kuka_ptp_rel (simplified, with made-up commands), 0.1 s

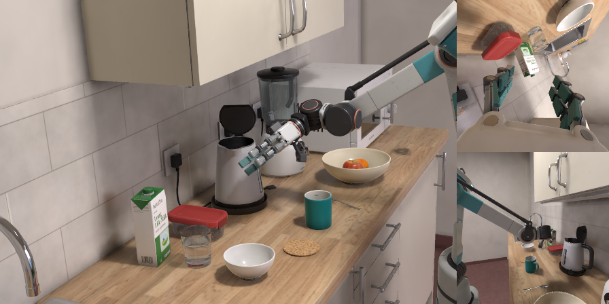R joints 5 12 124 68 71 -46, 636 173 212, 39 85 -35, -64 53 56, 83. Torso joints 10. Camera -194 1740 815, 48 -82 -31, -87 -48 -6

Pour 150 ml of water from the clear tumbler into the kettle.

PTP_REL {A1 -3.08, A2 0.74, A3 0.85, A4 -2.09, A5 -2.96, A6 -2.23}
GRIP(88.7)
